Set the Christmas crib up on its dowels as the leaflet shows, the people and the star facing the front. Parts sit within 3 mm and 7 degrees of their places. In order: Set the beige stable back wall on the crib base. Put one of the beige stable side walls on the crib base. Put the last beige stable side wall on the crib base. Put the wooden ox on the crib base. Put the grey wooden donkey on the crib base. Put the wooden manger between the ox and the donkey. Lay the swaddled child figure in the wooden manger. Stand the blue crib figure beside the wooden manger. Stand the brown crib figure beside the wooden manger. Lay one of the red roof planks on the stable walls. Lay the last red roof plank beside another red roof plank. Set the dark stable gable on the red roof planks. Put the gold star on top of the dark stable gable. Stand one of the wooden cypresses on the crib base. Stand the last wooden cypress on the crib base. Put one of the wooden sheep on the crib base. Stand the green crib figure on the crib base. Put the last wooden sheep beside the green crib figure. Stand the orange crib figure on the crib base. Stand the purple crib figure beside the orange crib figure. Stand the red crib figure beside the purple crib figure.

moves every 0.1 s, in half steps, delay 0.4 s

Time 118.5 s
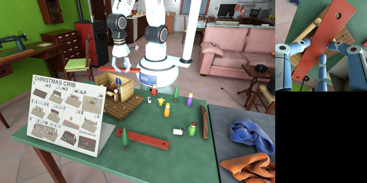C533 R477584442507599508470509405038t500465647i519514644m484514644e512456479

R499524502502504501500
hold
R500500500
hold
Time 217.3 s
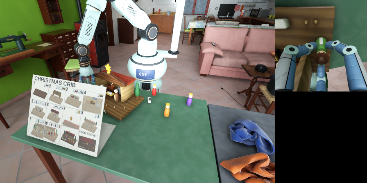C533 R416622457499600501458498591023t500481646i517510647m482510647e459488480

hold
hold
Ri500500499
hold
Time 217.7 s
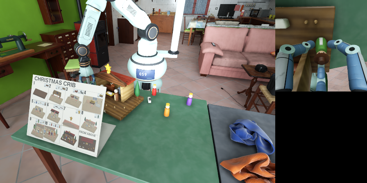C533 R416622457499600501458498591037t500474646i523513647m477513647e459488480

hold
R500478500t500498500i501501500m499500500
R500452500
R502428501502498501500i501501500
R502412501503494500500
R509392502501486498500
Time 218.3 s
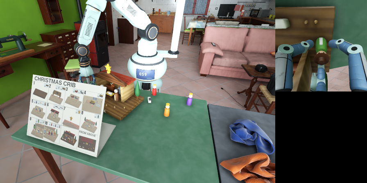C533 R416622457499600501458498591040t500472646i524514646m475514647e459488480

R520382503503480497500
R538380507503474497500
R557392509503470497500
R578416514501468496500
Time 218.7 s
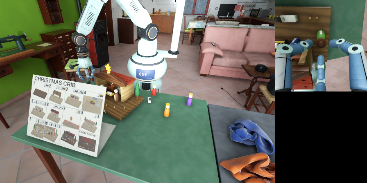C533 R416605457499600502455498589043t500471646i525515646m474514647e465479484

R597440516502468494500
R613466516504466495500
R625488513504462495500
R627508504503460493500
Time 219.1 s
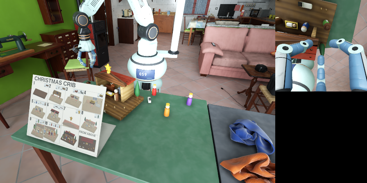C533 R426581459499600503438497578043t500471646i525515646m474514647e481465493

R628520497503460493500
R625528482501460493500
R623532468501460493500
R620536455502462491500
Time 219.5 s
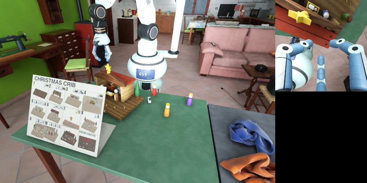C533 R450575462501600505419498559043t500471646i525515646m474514647e498457502

R615538449501464493500
R612538446501466493500
R614542448501466493500
R606556451499470492500
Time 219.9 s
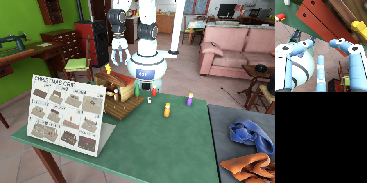C533 R477581457503600507406500533043t500471646i525515646m474514647e507455504

R595574458498474493500
R573594469498480496500
R556612478498484496500
R532610485
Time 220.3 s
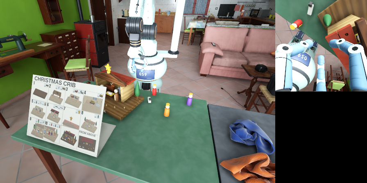C533 R501589446504599509400504508043t500471646i525515646m474514647e510457494

R519602492
R507580498
R503558500
R502534501
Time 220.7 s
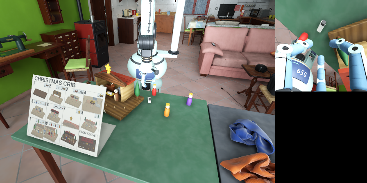C533 R515610440506599510400506495043t500471646i525515646m474514647e513467474

hold
hold
hold
R500522497500498500500
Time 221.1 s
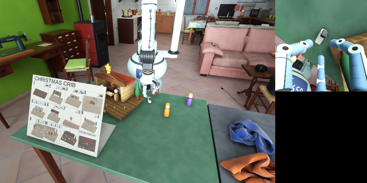C533 R517625439506599509400507495043t500471646i525515646m474514647e513479459

R501544496
R501550496
R501540498
R500524500
